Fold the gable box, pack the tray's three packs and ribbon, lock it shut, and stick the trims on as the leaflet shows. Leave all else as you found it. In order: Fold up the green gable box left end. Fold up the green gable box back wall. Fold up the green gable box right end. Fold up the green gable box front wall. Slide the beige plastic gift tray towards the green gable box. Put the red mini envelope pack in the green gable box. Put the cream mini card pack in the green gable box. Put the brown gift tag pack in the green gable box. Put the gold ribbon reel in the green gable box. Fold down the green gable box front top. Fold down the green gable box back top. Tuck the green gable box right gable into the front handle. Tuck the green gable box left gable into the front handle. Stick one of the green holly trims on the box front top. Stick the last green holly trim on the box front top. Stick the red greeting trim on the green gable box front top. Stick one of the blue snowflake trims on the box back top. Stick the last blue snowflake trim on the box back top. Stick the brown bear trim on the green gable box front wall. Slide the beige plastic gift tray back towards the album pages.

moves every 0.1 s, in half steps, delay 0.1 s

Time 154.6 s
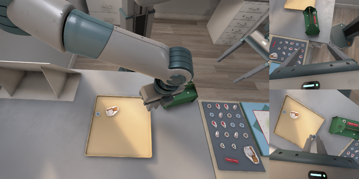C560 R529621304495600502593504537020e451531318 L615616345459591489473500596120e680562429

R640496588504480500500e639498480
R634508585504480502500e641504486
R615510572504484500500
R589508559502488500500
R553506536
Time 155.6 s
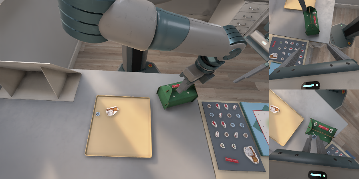C560 R558622322494600504587504550020e481532315 L615616345459591489473500596120e680562429

R498516502500498500500
R496534502
R494552503
R494558503
R494560503
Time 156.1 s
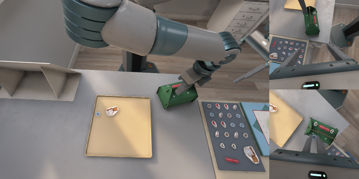C560 R558628322493600504586504550020e481535315 L615616345459591489473500596120e680562429

R494556503
R494544503
R496532502
hold
R498508502500500500515
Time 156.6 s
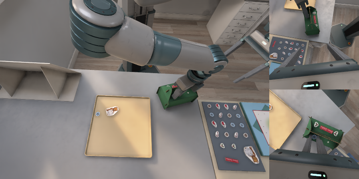C560 R557638322494600504586504550020e482542315 L615616345459591489473500596120e680562429

R498500502500500500503
hold
R494498499
R492498497
R492492497
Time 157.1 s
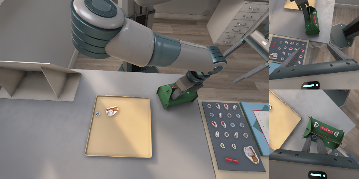C560 R557639322493600504586504550023e482542315 L615616345459591489473500596120e680562429

R494484499
R498480500
R498484500
hold
R498496502
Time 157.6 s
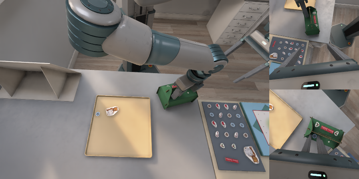C560 R557636321494600504586504550023e481541315 L615616345459591489473500596120e680562429

hold
R500498502500500500477
hold
hold
hold
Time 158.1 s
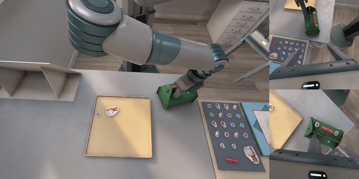C560 R557636321493600504586504550000e481541315 L615616345459591489473500596120e680562429

R496500504498500496500
R497506506493500489500
R495512508493500487500
R497516506e482506500
R496516502497500494500
hold
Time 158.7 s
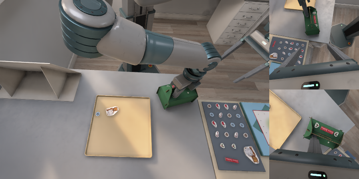C560 R556638322499600501586500550000e477542314 L615616345459591489473500596120e680562429

hold
hold
hold
R500482502
R500456502
R500420502
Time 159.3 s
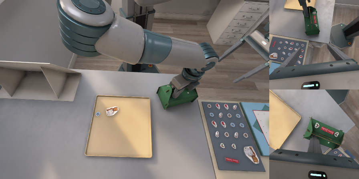C560 R556638322500600500586500550000e477541314 L615616345459591489473500596120e680562429

R492398501500502500500
R461402495500516500500
R423422489500532500514
R384454482500550500506e385470512
R359480476500560500500e365486520
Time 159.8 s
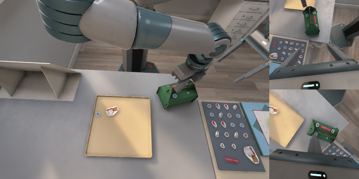C560 R552621322500600500590500544009e470532315 L615616346459591489473500596120e680562429

R349504475500566502506e362500526
R347518475500568502508e360514534
R349534477500568502500e363522542
R353544476500570500504e372526547
R358556478500568500500 Le498506496
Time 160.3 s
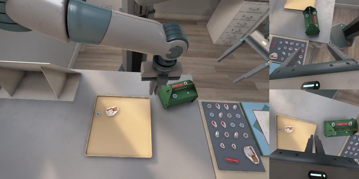C560 R522621316500600500600500500010e440531321 L615616345459591489473500596120e680562429

R362564478500568500503
R364572480500568502500e398540557
R366572477500568502504e407530558
R366572477500568502500e419528557
R366572477500566500503e423524559
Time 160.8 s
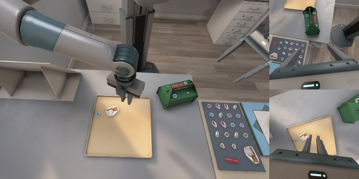C560 R494635311500600500588500453021e416538333 L615616345459591489473500596120e680562429

R368572479500566500500
R374568481498562500503
R390558485498554502500
R415544487498542502500
R449524492498526500500
